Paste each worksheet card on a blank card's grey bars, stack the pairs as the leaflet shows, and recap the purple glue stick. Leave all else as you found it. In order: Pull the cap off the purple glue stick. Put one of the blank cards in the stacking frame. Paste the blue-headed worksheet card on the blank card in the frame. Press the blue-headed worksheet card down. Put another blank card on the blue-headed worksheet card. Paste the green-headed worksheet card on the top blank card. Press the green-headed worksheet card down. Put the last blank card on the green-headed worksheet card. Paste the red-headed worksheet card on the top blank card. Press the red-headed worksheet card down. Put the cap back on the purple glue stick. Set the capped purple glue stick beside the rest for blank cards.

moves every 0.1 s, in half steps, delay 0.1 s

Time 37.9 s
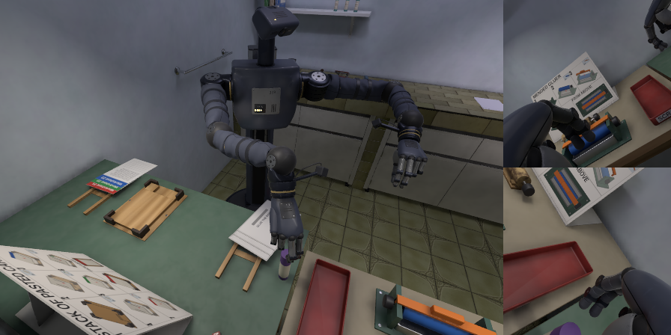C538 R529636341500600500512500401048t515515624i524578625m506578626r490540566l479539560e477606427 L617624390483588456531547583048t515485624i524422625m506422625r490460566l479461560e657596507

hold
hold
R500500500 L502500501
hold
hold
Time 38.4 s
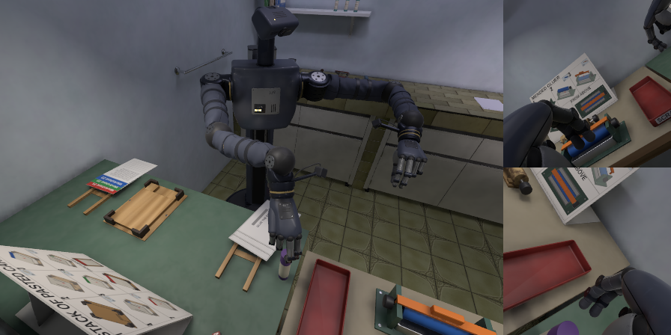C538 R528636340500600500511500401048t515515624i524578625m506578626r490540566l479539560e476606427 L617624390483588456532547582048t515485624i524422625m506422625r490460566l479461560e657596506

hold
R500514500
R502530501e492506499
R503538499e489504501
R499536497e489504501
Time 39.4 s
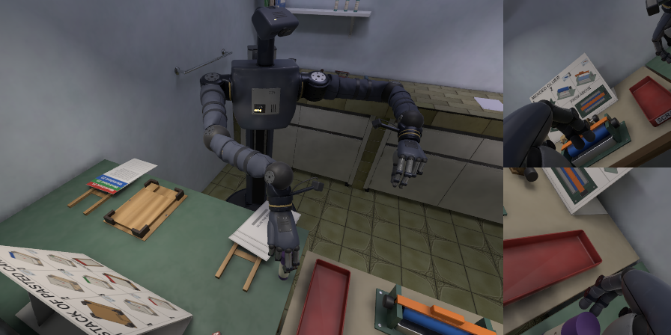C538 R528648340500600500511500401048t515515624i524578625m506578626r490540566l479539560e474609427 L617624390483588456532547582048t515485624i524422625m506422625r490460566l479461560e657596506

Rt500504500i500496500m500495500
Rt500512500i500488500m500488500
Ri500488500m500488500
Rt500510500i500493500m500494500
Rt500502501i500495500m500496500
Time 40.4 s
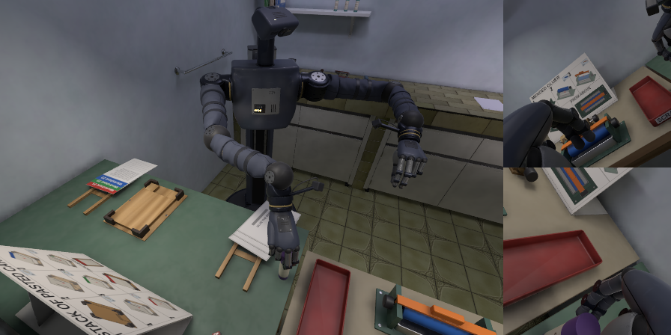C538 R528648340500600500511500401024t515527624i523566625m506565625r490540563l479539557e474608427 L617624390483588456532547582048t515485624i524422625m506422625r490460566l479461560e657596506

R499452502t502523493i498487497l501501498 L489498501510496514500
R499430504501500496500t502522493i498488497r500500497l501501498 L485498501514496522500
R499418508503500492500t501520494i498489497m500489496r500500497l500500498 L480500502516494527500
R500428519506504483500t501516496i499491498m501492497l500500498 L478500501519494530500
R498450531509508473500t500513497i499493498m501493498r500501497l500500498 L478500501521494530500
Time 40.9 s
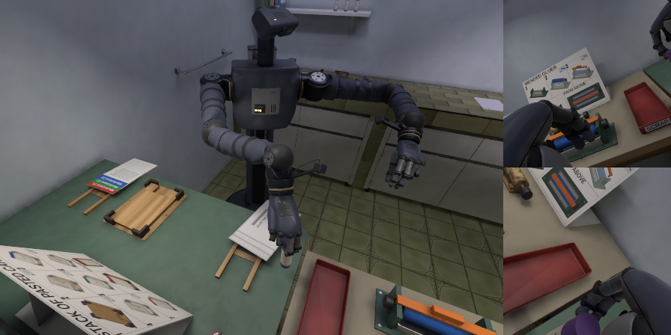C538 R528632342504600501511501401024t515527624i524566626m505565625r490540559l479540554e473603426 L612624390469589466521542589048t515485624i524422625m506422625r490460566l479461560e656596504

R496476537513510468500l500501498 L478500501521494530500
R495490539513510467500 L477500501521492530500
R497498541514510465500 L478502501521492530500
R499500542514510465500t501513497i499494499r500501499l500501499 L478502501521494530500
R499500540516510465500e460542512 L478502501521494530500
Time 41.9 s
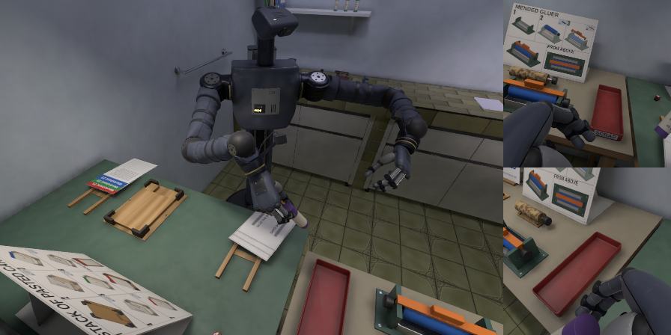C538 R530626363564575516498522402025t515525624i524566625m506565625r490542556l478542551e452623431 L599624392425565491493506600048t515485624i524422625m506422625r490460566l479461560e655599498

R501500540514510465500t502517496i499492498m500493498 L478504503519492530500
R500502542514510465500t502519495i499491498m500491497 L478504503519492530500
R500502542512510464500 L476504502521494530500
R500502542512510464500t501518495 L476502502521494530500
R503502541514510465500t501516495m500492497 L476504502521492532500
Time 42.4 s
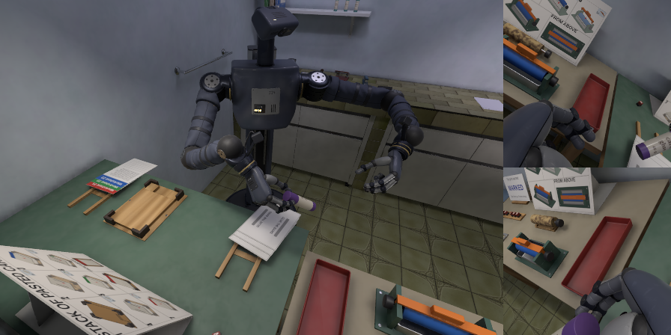C538 R531625375586548516498534406024t515526624i524566626m506565625r490543556l478542551e447638440 L592624393410543497489483598048t515485624i524422625m506422625r490460566l479461560e654602496

R503502541513510467500 L475504504521492532500e499504497
R502502543513510467500t501515496i499492497 L477504505521494530500e499504497
R502502543514510465500i499492498 L477504505521494530500e499504497
R503502541512508466500t501516496 L473506506521494530500
R504502537510508470500t501518495 L467504504519494530500
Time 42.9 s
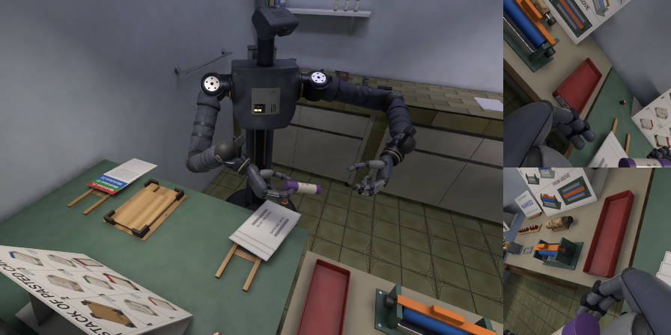C538 R532625386598517511502546411024t515526624i524566625m506565625r490543556l478542551e446653453 L585624394401515496490461591048t515485624i524422625m506422625r490460566l479461560e654603495

R504502531508506475500i498491497 L447502501515494524500
R501500522506504481500t501517495 L427502498509496516500
R501500511 L429502497506498508500
L446500497
R500500500500500500500t502519495m500491497 L473498497
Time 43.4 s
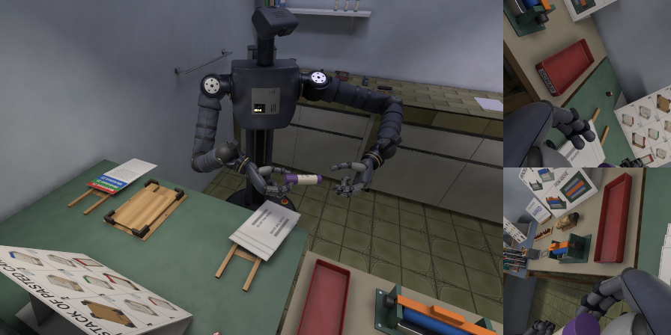C538 R533624391600500507506550413024t515526624i523566625m506565625r490543556l478542551e448661464 L570624394400500493495450586048t515485624i524422625m506422625r490460566l479461560e652606491

hold
hold
R500500500
hold
L489504502499498502500
L473508506500496506500
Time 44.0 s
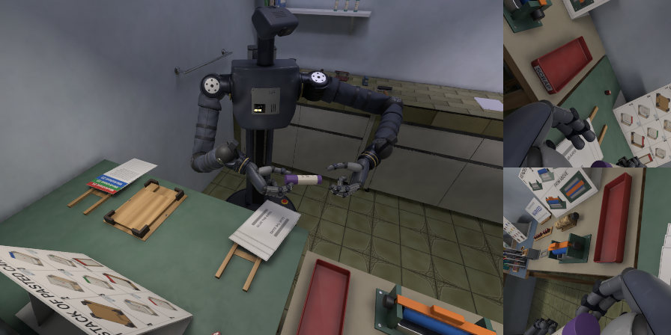C538 R533624391600500507506550413024t515526624i523566625m506565625r490543556l478542551e448661464 L568624394400500493494450586048t515485624i524422625m506422625r490460566l479461560e652606489

Rt502517495 L458510507499494510500
L448508504499494510500
L445504500500496506500
L446498497
L447496495
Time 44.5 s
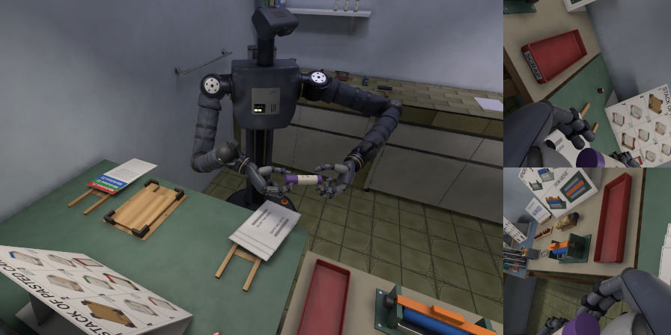C538 R533624391600500507506550413024t515526624i523566625m506565625r490543556l478542551e448661464 L557626394401493489494450586048t515485624i524422625m506422625r490460566l479461560e650608485

L447496495
L451496494
Rt501518495 L458496494500500500500
L472498497
L487500500
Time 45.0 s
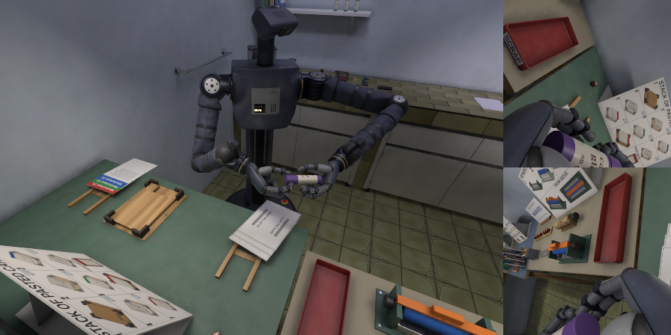C538 R533624391600500507506550413024t515526624i523566625m506565625r490543556l478542551e448661464 L543625393401492489494450587048t515485624i524422625m506422625r490460566l479461560e646598473

hold
hold
Lt500490500i500508500m500508500
Lt500486500i500512500m500512500
Li500512500m500512500
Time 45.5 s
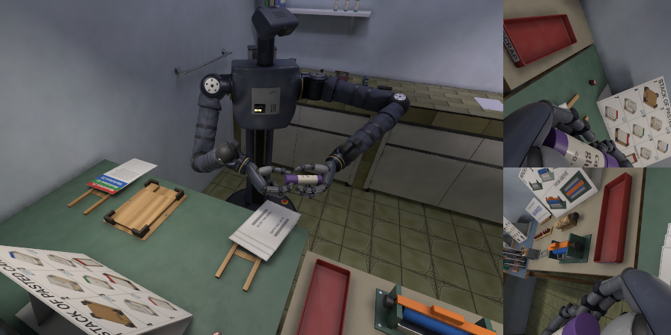C538 R533624391600500507506550413024t515526624i523566625m506565625r490543556l478542551e448661464 L542625393401493489494450586045t515483624i524423625m506423625r490460566l479461560e645596471

Lt500496499i500502499m500502499l500500499
Lt501487496i499506498m500505498r500499498l500500498
Lt502478493i498510497m500509496r500500497l500500497
R494500500 L504500501t503473490i498514496m500513495r500500497
R485498499 L512500502t503473490i498514496m500514495r500500497l501500497
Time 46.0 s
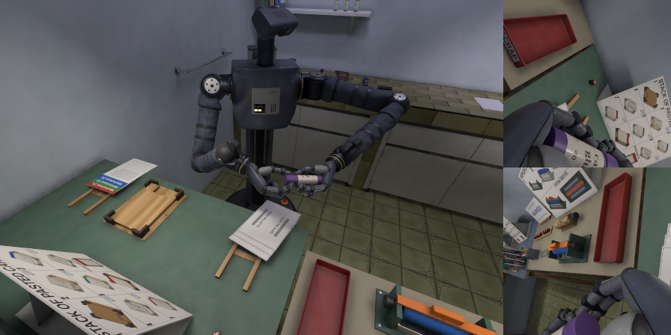C538 R533624391600500507506550413024t515526624i523566625m506565625r490543556l478542551e448661464 L542625393401493489494450586023t515471623i524433625m506433624r490460564l479461558e645596471

R476496496 L518500502t503473490i498514496r500500497
R472498497 L520500503t503475491r500500497l501499498
R469498498 L525502502t502477492i499513497m499512496r500500497l500500498
R463498496t501517495i499491498m500492497 L537502504t502479493i499511497m499511496l500500498
R470496496 L540502505t502481494i499510498m499510497r500499497l500500498
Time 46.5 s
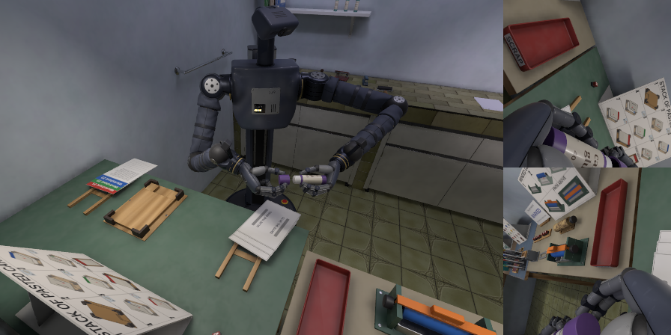C538 R527624391600500507506550413024t515526624i523566625m506565625r490543556l478542551e444661465 L546625393401493489494450586022t515470624i524434625m506433625r490460560l479460554e647602476

R485498499 L538502507t502484495i498508498m500509497l500499498e510524533
L526502505t502485496m500508497
Lt501487497i499507498m500507498r500499499l500499499
Lt501488497l500499499
Rt500516496i499492498m500493498 Li499506498m500506498r499499499
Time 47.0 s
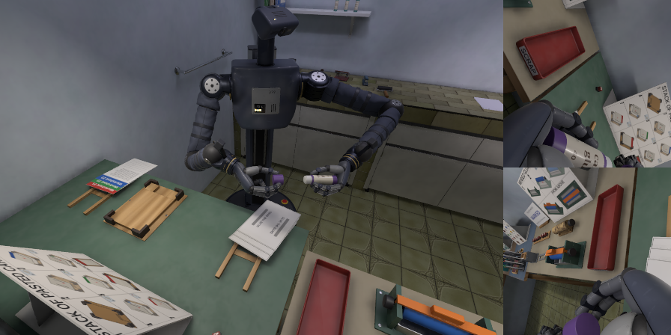C538 R523623390600500507506550413024t515526624i524566626m506565625r490543556l478542551e441660465 L555626394401493489494450586023t515471624i523433625m506433625r490459557l478459552e649607483

Lt501488497r499499499
Lt501489497
Rt501515496 Lr500498499 B499500500
Lt501488497 B490500502
Rt502514497i499493498 B475500505
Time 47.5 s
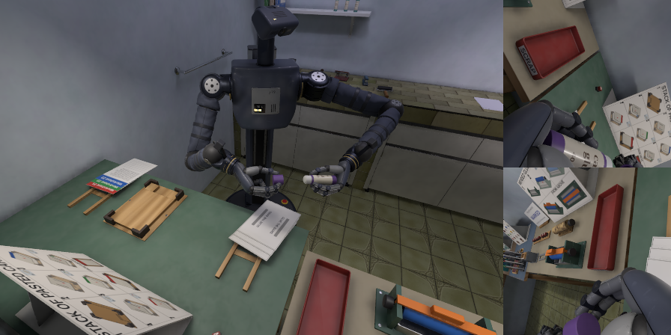C538 R523624390600500507506550413025t514526624i524566626m506566626r490543556l478542551e441660465 L554626394401493489494450586023t515471624i523433625m506433625r490458556l478458551e649608483

Lt501487496i499507498 B462500508
B457500509
B461500509
Rt502513496 Lt501486496m500507497 B474500506
Rt502513497i499494498m500494498 Lt502484496i499508498m500508497
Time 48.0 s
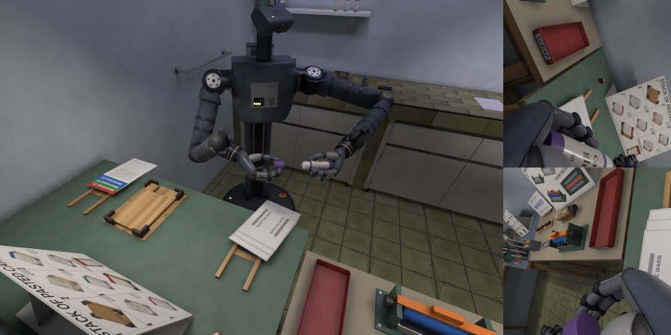C538 R525623410600500510508549413025t514526624i524566626m506566626r490543556l478542551e441660481 L557625415401492486492451587023t515471624i523434625m506433625r490457556l478458551e649608505

R501506490 Lt502484495
Rt501514496i499493498m500493497
Rt501516496i499492498
Rm500492497
Rt502517495
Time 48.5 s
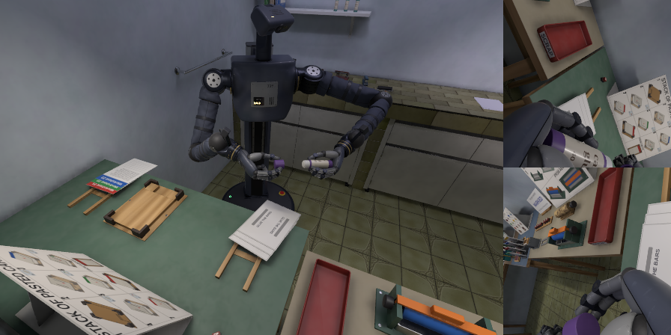C538 R526624411600500510509550414025t515526624i524566625m506565626r490543556l478542551e441660483 L557626416401493486491450586023t515471624i524434625m506433625r490457556l478458551e649608508

hold
hold
hold
hold
R486504497497498508500 L511502499496500492500
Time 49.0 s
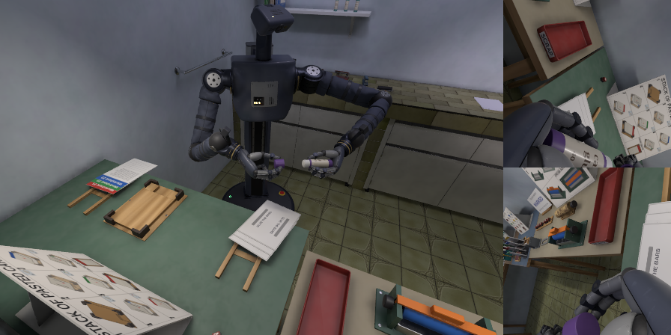C538 R526623411599500510509550414024t515527624i525566625m507566626r490543556l478542551e441660483 L557626416401493486491450586023t515471624i524434625m506433625r490457556l478458551e649608508

R469510492495496515500 L522504499493502483500
R452516486490494522500 L533504496491502476500
R440520484488492530500 L539506496489502469500
R434520484487490533500 L544506496486504466500
R432522481487490533500 L547506497485504463500t501485496
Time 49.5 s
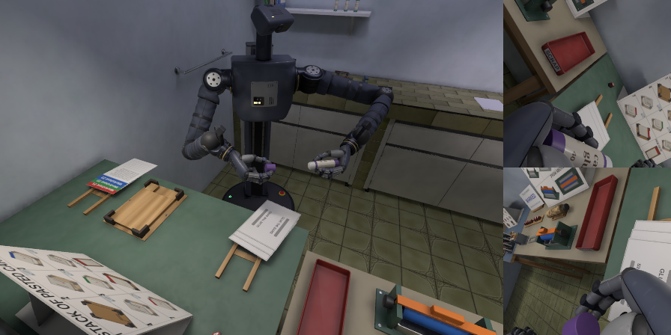C538 R516627409598517514505545411024t515527624i525566625m507566626r490543556l478542551e433656481 L563628415401508487485458589023t515471624i524434625m506433625r490457556l478458551e651603510

R432524481487490533500 L547508497487502464500
R432522481485490533500 L546506496487502464500
R432524483484490535500 L545508498485504463500
R434524484486490535500 L545508498485504463500
R434524482487492533500 L546508496487502464500
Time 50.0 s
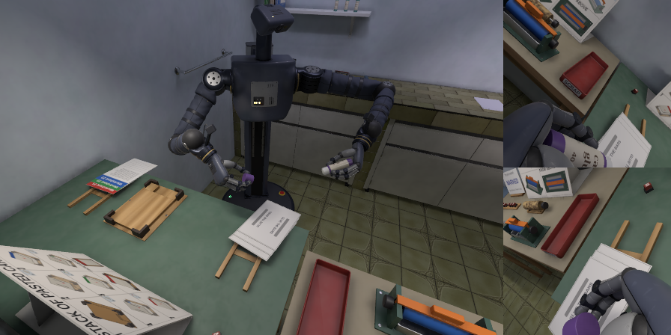C538 R498635404586548518501534406024t515527624i525566625m507566626r490543556l478542551e420646478 L576631414409539487477477595023t515471624i524434625m506433625r490457556l478458551e652598514

R434524482487492533500 L544508496487502464500
R434524482486490535500 L543508498487504464500
R434524484486490535500 L542508500485504463500
R436524484487490533500 L543508498485504463500
R436526484487492533500 L542510500487504464500
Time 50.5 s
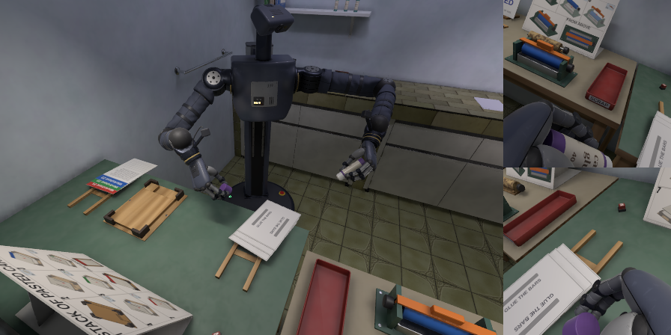C538 R479643399564575517500522402024t515527624i525566625m507566626r490543556l478542551e412639478 L589634413426565482475499597023t515471624i524434625m506433625r490457556l478458551e653596518

R436526483486492535500 L543510498487502464500
R436526484486490535500 L542510500485502463500
R436524484487490533500 L542510500485504463500e504492514
R436526484485492533500 L542510500487504464500e502492511
R437526485485492533500 L541510497486502466500
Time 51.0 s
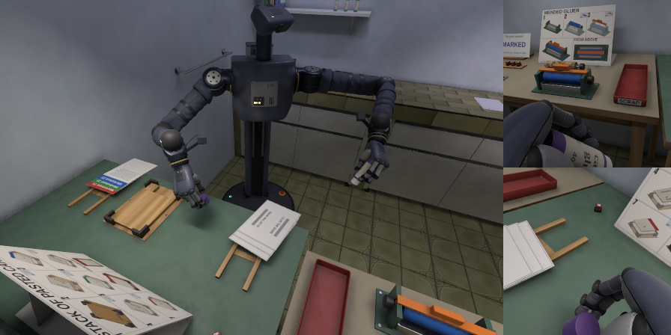C538 R460650395536593511504510401024t515527624i525566625m507566626r490543556l478542551e406633480 L602638413452584474482519596023t515471624i524434625m506433625r490457556l478458551e654595521

R441528486487492532500 L540512499487502464500
R453528488489492526500 L542512500485504463500
R467534491492494518500 L542510500485504463500
R480540495496498511500 L540512499486502466500t501486496i499507498m500507497
R492542499 L537512498488502468500
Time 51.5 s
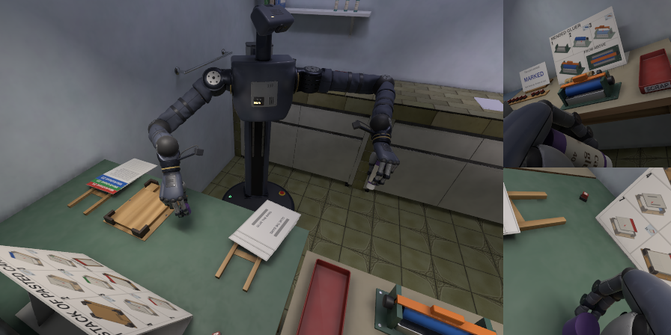C538 R445659391511599501509500400024t515527624i525566625m507566626r490543556l478542551e402632484 L614641412480591463494536593023t515471624i524434625m506433625r490457556l478458551e655595525

R498540499 L528510499489502475500
R500536500 L519506500493502483500
R500522500t502516496i498491498 L510502501t501484495i499508498
L504500501499500497500
hold
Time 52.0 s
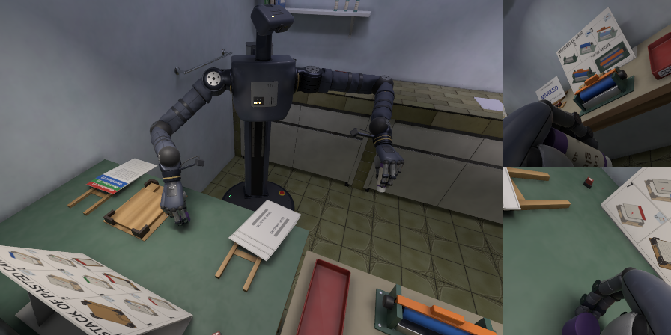C538 R444668391509600501509500400024t515527624i525566625m507566626r490543556l478542551e402634486 L622643411498590456504544590023t515471624i524434625m506433625r490457556l478458551e655596527

L500500500
Rt501512497i499493498m499494498
Rt500504499i500498499m500498499
Rt500499500i500501500m500501500
Rt500498500i500502500m501502500
Rt500497500i500503500m500503500
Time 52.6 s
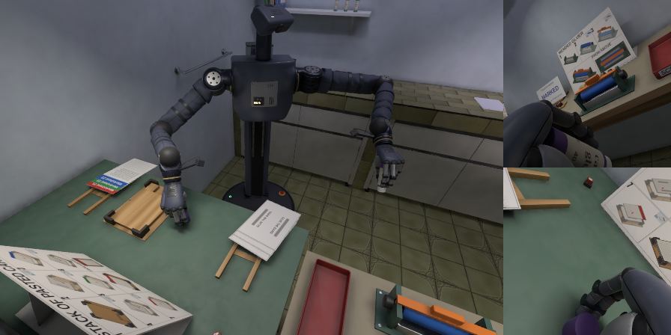C538 R444668391509600501509500400026t515525624i525567626m506566626r490543556l478542551e402634486 L622644411498590456504544590023t515471624i524434625m506433625r490457556l478458551e655596527

Rt500496500i500504500m500504500
Rt500496500i500505500m500505500r500498503l501498502
Rt500499500i499503500r500499503l500499503
Rr500498507l501498506
Rr500500504l500499503
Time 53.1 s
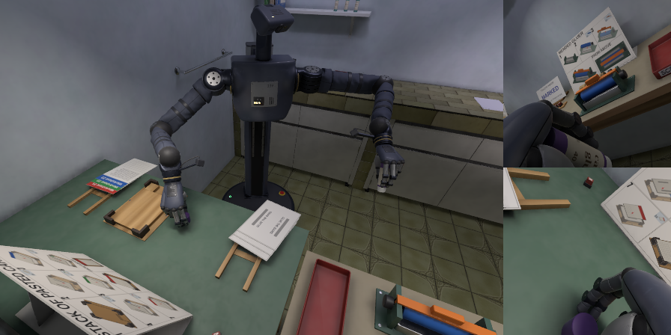C538 R444668391509600501509500400037t515521624i524572626m507572626r490542558l478541553e402634486 L622643411498590456504544590023t515471624i524434625m506433625r490457556l478458551e655596527

R500498500r500499503
R499480502r500500502l501499503
R501458503497500501500t500504500i500495499m500495499r500499504l501499504
R504436512490500503500i500494499m500494499
R511426525483500507500t500504500i500495500
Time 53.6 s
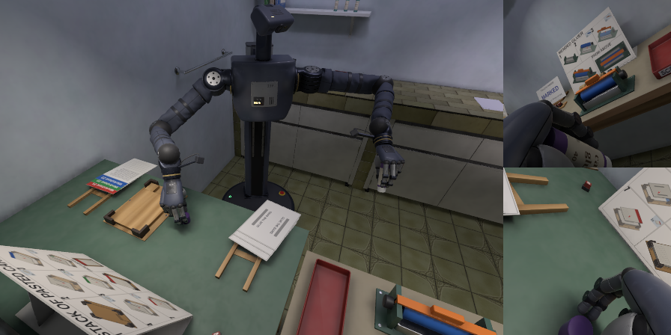C538 R444664391508600500509500400035t515522624i524572625m507572626r490541564l479539558e402633485 L622643411498590456504544590023t515471624i524434625m506433625r490457556l478458551e655596527

R515428537475500513500t499503500i500497500m500496500
R521436543470500515500t499500500i500501500m499500500
R533448545468502512500t500507498i500497499m499496499r500500499l500501499
R545460543467504510500t500502500i500499500m500499500r500501500l500501500
R564478541468506508500t501506499i500498500m500497499r500500499l500500499
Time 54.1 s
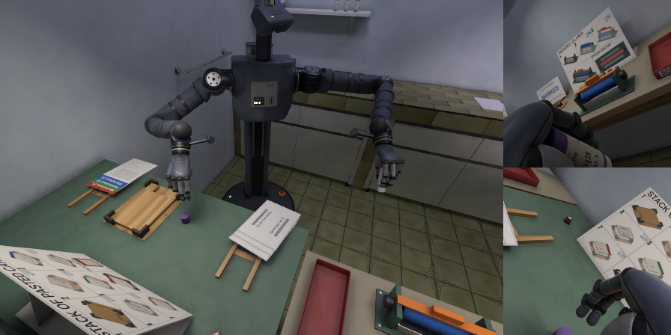C538 R449646400498597477510477403025t515527624i524567625m506566625r490540566l479539560e396630492 L622643411498590456504544590023t515471624i524434625m506433625r490457556l478458551e655596527

R582496538466508506500t501511497i499495499m500495498r500500497l500500498
R593508536467512504500t500499501i500500501m500501501r500499500l500499500
R600514534468512502500t500501500i500499500m500499500l501500500
R603516533468512500500t499492502i501503501m500504502r500500502l500500502e591580488
R601518532468514500500e595572494
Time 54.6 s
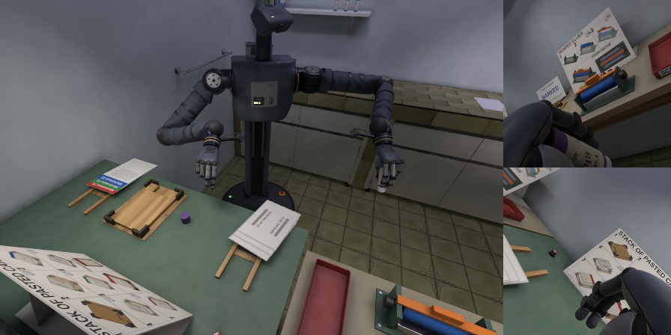C538 R471644409490585449504449414016t515533623i523564625m506563625r490540565l479539559e408645491 L622643411498590456504544590023t515471624i524434625m506433625r490457556l478458551e655596527

R600516530468514502500e602566499
R602516530468512502500e602558505
R601518532468512502500e601550507
R601518532468514502500e601540509
R599516532466514501500e601530507
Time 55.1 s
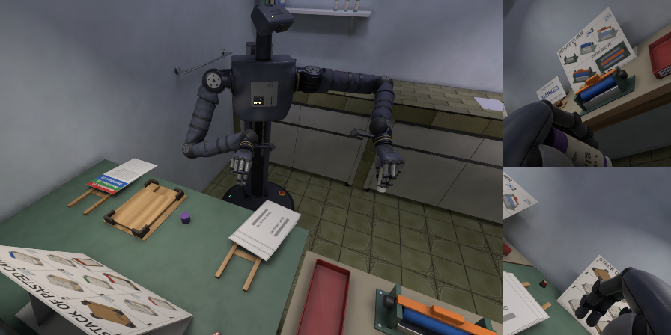C538 R498648416482567428495426433022t515528624i524565625m506565625r490540566l478539560e435662491 L622644411498590456504544590023t515471624i524434625m506433625r490457556l478458551e655596527

R600516530466512499500e599522506
R596516528470510500500e595514505
R586514527472510501500e588506502
R567510521478508501500
R546508514485506499500
